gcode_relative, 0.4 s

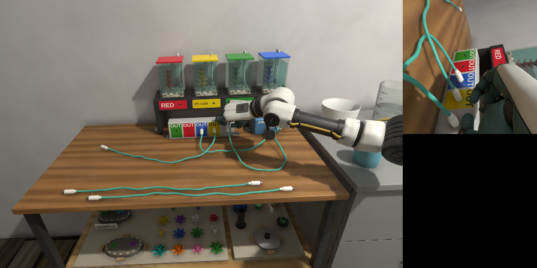R 596 -536 66, 42 -53 -74, 90 36 25, 6, tips 17 31 107, 18 62 107, 7 42 72, -10 41 64, -21 39 58. Base. Camera 398 236 466, 32 -82 -48, -94 -34 -4

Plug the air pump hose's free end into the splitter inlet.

G91 G1 X2.3 Y10.6 Z89.0 A-0.8 B2.7 C0.0 S8.0
M100 (middle) 0.0 0.6 1.1
M100 (base) -0.3 0.6 0.1
